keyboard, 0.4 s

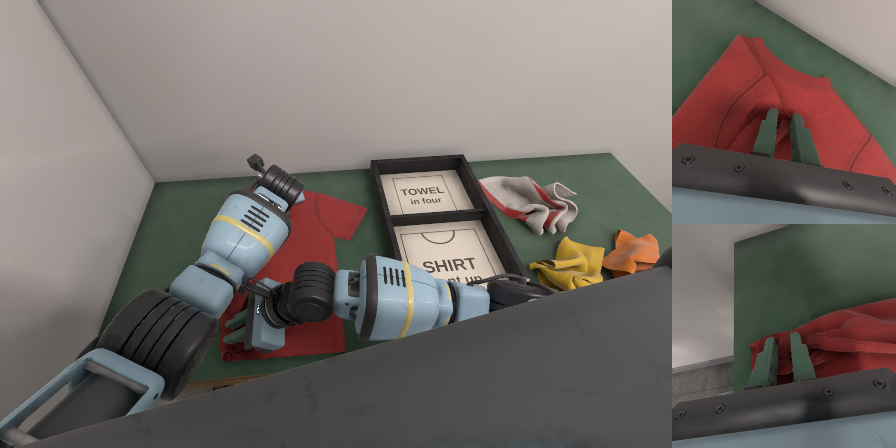R -193 575 195, -76 65 -8, -9 1 100, 17. L -153 578 510, -24 81 53, 91 0 41, 17. Base. Head -15 52. Camera 1399, 0 79 61, 100 0 0

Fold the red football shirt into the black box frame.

R> d5 w1 z13 L> d2 r3 s1 z14
